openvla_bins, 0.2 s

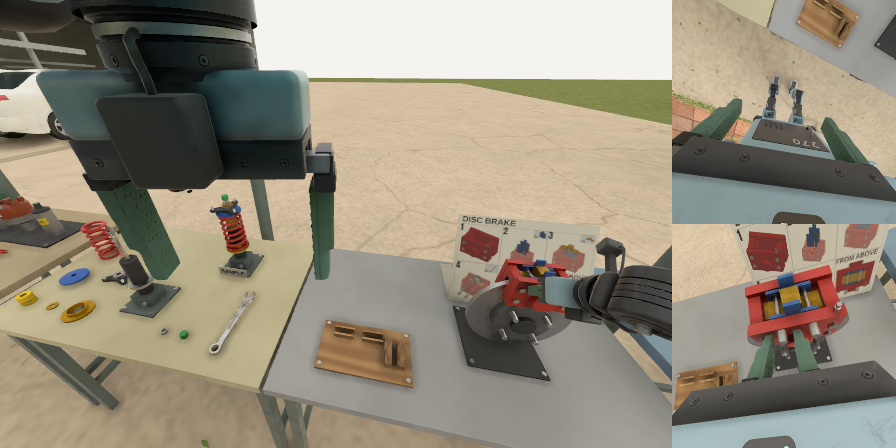R 443 145 515, 14 22 96, 98 11 -17, 26. L -71 27 183, 0 84 54, 100 0 0, 110. Base. Camera 683, 0 -84 -54

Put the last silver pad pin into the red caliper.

125 130 112 126 128 128 89 128 128 128 128 128 128 255 128 128 128
